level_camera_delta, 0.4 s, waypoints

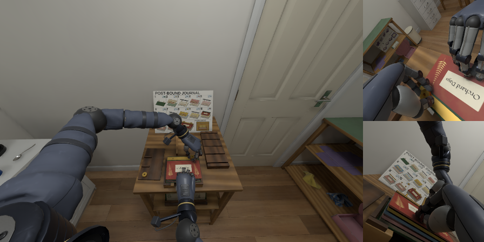R -2 555 284, -2 69 72, -2 -72 69, 0, tips 12 49 122, 22 49 125, 3 53 127, -13 46 121, -28 49 109. L 55 547 378, 0 100 0, -91 0 42, 9, tips 21 -35 124, 27 -57 124, 1 -60 125, -10 -42 57, -22 -42 51. Base. Camera 632, 0 63 78, 100 0 0

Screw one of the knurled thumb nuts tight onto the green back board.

R501503500499500500500t503499500i499494498m501494497r500500500l500500500 L504499501500560500491t492464481i493516492m504520489r500500500l500500500 B500500500
